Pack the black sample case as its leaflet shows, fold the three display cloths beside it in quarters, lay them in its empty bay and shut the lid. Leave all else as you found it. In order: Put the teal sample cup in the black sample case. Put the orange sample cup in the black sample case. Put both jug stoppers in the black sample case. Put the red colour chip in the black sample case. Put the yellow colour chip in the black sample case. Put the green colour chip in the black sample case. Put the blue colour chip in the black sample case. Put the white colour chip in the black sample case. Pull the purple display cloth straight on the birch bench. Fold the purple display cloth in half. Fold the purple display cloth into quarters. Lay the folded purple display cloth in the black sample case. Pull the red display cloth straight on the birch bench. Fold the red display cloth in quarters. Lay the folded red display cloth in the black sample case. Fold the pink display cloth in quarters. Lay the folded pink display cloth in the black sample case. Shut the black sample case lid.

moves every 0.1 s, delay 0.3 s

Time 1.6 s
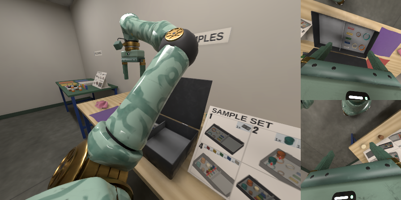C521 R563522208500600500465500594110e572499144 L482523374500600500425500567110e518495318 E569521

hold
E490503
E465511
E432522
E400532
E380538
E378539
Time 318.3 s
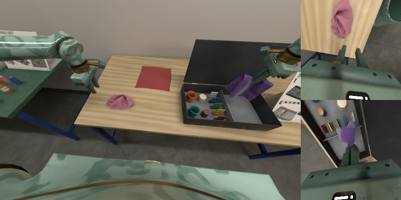C555 R635590341502599514520486597004e630530261 L431600336500600500488500401030e381524287 E505555

R524506506502497499500
R520508506502497499500
R517510505502498499500
R514513505502498499500
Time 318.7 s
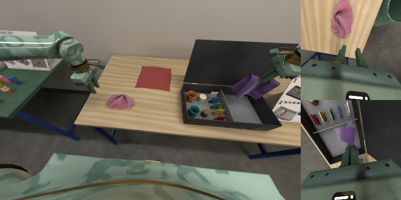C555 R646592344502598517514482597004e629532264 L431600336500600500488500401030e381524287 E505555

R510515505502499499500
R507517505502500499500
R505518504
R504518503501500500500
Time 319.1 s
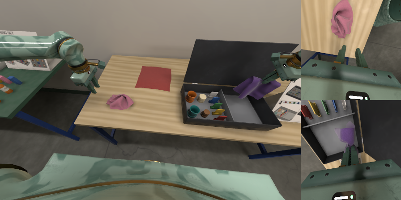C555 R652598346502598520511480597004e627535268 L431600336500600500488500401030e381524287 E505555

R503518502
R502518501501499499500
R500517500
R500517498501500500500
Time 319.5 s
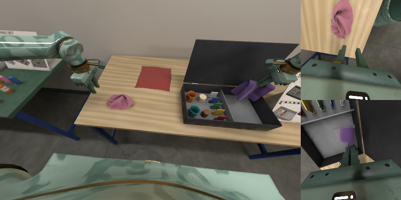C555 R654606348502598521512479597004e625540271 L431600336500600500488500401030e381524287 E505555

R500516496
R500516494
R499515492499500500500
R498514490
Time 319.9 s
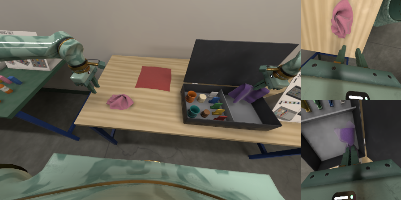C555 R655614347503597522511478597004e625544270 L431600336500600500488500401030e381524287 E505555

R498514489
R499514487
R499513487499500501500
R499513487
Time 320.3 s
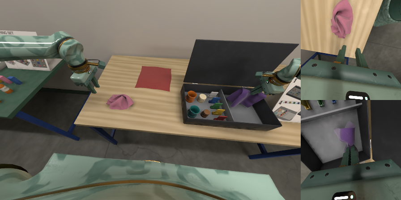C555 R654620344503598521511479597004e627546268 L431600336500600500488500401030e381524287 E505555

R498513487499500500500
R498513486499500500500
R499512486
R498512486499499500500
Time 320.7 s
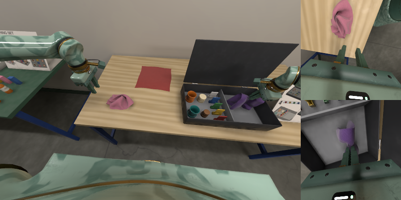C555 R653627338503598520511480597004e629547263 L431600336500600500488500401030e381524287 E505555

R498513486498499500500
R498513487
R499512487499500501500
R499512486
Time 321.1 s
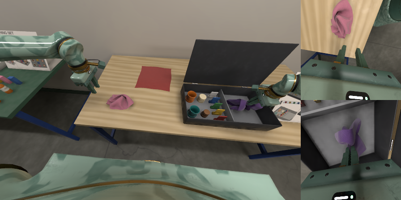C555 R653632332502598518511482598004e631549260 L431600336500600500488500401030e381524287 E505555

R498512486499500500500
R498512486
R499511487499500500500
R499511487498500500500
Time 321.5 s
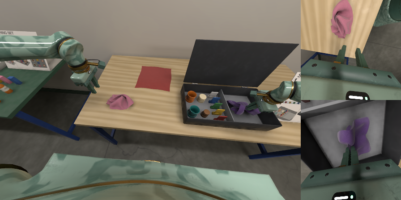C555 R652638327502599517511483598004e632550256 L431600336500600500488500401030e381524287 E505555

R498511488
R498509489498500500500
R499507489
R499505491499500501500
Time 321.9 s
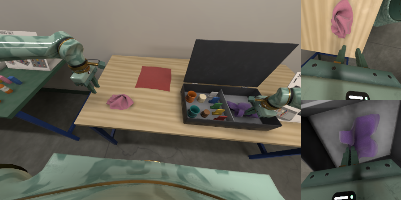C555 R651643322502599515511485598004e633551254 L431600336500600500488500401030e381524287 E505555

R500504493499500501500
R500503496499500500500
R499502497
hold
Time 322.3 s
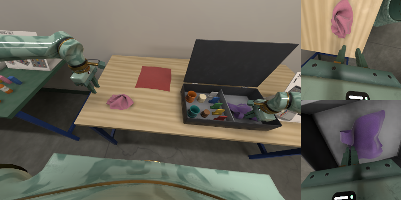C555 R651645318501599513512487598004e633552253 L431600336500600500488500401030e381524287 E505555

hold
hold
hold
hold
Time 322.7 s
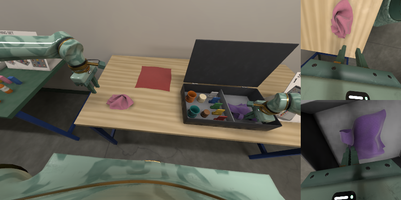C555 R651646317502599512512488599004e633552252 L431600336500600500488500401030e381524287 E505555

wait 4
E494500
E472500
E446500
E428500
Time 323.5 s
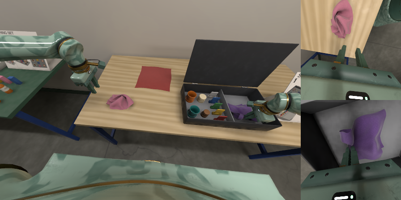C555 R651646317502599512512488599004e633552252 L431600336500600500488500401030e381524287 E505555

E433500
hold
hold
hold
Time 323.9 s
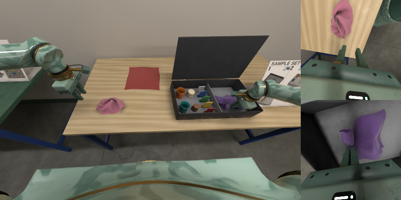C555 R629646348499599512490488599004e626552281 L410600318500600500510500401030e372524259 E492555

hold
hold
hold
hold
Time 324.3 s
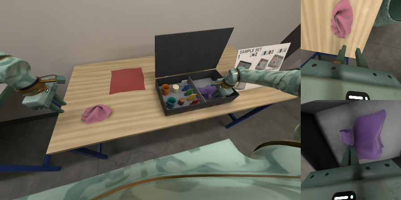C555 R616646361498599512479488597004e620552294 L401600308500600500521500402030e370524245 E486555

R500498500
R500495500
R500491499499500500500
R500487498
R500482499498500500500
R500479499
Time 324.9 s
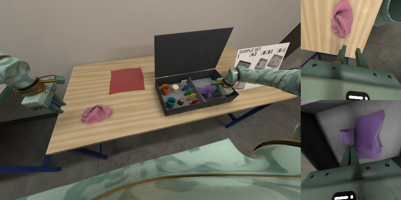C555 R616644361498599512479488597004e620551293 L401600308500600500521500402030e370524245 E486555

R500475498498499499500
R501473496497500499500
R501472495497500500500
R501472493497500500500
